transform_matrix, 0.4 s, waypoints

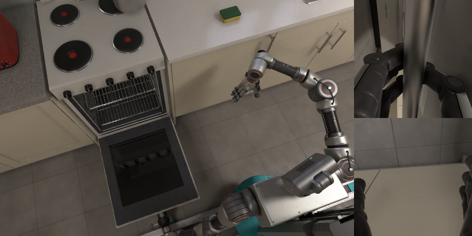R 614 -59 634, 0 0 -100, 0 100 0, 126, tips 0 -75 145, 23 74 147, 0 74 147, -23 74 147. L 262 615 174, 99 1 15, -15 -1 99, 0, tips 0 3 144, 23 6 141, 0 -11 149, -23 6 142. Base. Camera 50 502 1913, 39 -10 -91, -32 -95 -3
right matrix: -1.000 0.000 0.000 0.614 0.000 1.000 0.002 -0.059 0.000 0.002 -1.000 0.634; gripper: 0.126; thumb: 0.000 -0.075 0.145; index: 0.023 0.074 0.147; middle: 0.000 0.074 0.147; ring: -0.023 0.074 0.147
left matrix: -0.009 -0.151 0.989 0.262 1.000 -0.007 0.008 0.615 0.006 0.989 0.151 0.174; gripper: 0.000; thumb: 0.000 0.003 0.144; index: 0.023 0.006 0.141; middle: 0.000 -0.011 0.149; ring: -0.023 0.006 0.142
base: 0.000 0.000 0.000

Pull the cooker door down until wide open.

right matrix: -1.000 0.000 0.000 0.614 0.000 1.000 0.000 -0.059 0.000 0.000 -1.000 0.634
left matrix: -0.003 -0.150 0.989 0.248 1.000 0.000 0.003 0.615 0.000 0.989 0.150 0.168; gripper: 0.001; thumb: 0.000 0.004 0.142; index: 0.023 0.001 0.142; middle: 0.000 -0.015 0.148; ring: -0.023 0.001 0.142
